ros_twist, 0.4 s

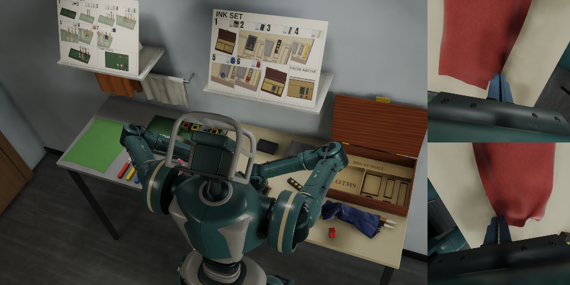R 304 -6 15, 4 1 -100, 100 -5 4, 5. L 317 199 14, 4 -1 -100, -100 4 -4, 2. Base. Camera -568 -419 1512, 56 36 -75, 39 -91 -15

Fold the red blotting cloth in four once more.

right_twist: {linear: {x: 0.000, y: 0.000, z: 0.001}, angular: {x: -0.01, y: 0.01, z: 0.00}}
right_gripper: {position: 0.000}
left_twist: {linear: {x: 0.000, y: 0.000, z: 0.000}, angular: {x: 0.00, y: 0.00, z: 0.00}}
left_gripper: {position: 0.000}
cmd_vel: {linear: {x: 0.000, y: 0.000}, angular: {z: 0.000}}
